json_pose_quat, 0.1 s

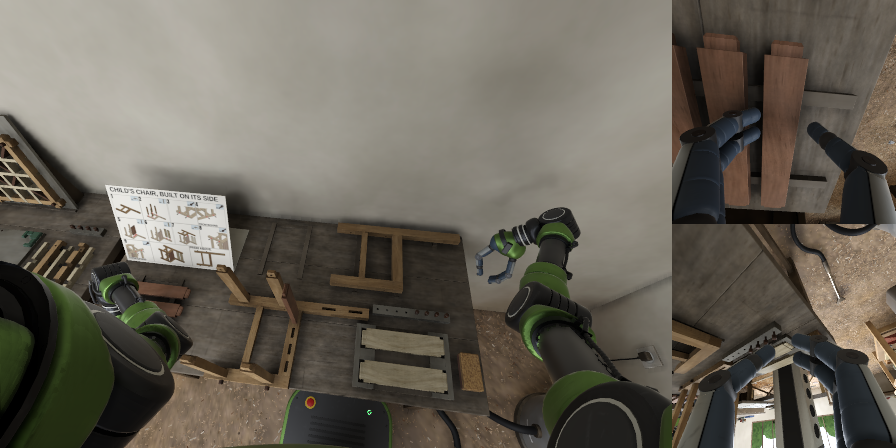R 535 -402 964, -47 23 -86, -53 -85 6, 18, tips 0 -18 146, 12 17 146, -12 17 146. L 263 652 840, 0 0 -100, -100 -2 0, 51, tips 0 35 146, 12 -34 147, -12 -34 147. Base. Head 8 55. Camera 106 11 1770, 56 8 -82, 14 -99 0
{"right": {"position": [0.535, -0.402, 0.964], "rotation": [0.045, -0.923, 0.274, 0.265], "gripper": 0.018, "thumb": [0.000, -0.018, 0.146], "index": [0.012, 0.017, 0.146], "middle": [-0.012, 0.017, 0.146]}, "left": {"position": [0.263, 0.652, 0.840], "rotation": [0.000, 0.714, -0.700, 0.001], "gripper": 0.051, "thumb": [0.000, 0.035, 0.146], "index": [0.012, -0.034, 0.147], "middle": [-0.012, -0.034, 0.147]}, "base": [0.000, 0.000, 0.000], "head": [0.139, 0.961]}

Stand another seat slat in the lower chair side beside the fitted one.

{"right": {"rotation": [0.045, -0.924, 0.274, 0.265], "middle": [-0.012, 0.016, 0.146]}, "left": {"position": [0.259, 0.651, 0.834], "gripper": 0.049, "thumb": [0.000, 0.032, 0.146], "index": [0.012, -0.031, 0.147], "middle": [-0.012, -0.031, 0.147]}}
